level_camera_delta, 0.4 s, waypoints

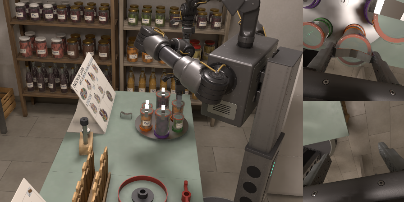R 224 691 1864, 1 100 0, 3 0 100, 92. L 173 864 1515, 0 100 0, 3 0 100, 72. Base. Camera 993, 2 50 87, 100 -4 0

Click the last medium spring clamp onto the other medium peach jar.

R500500500500500501500 L500500500500501500515 B500500499
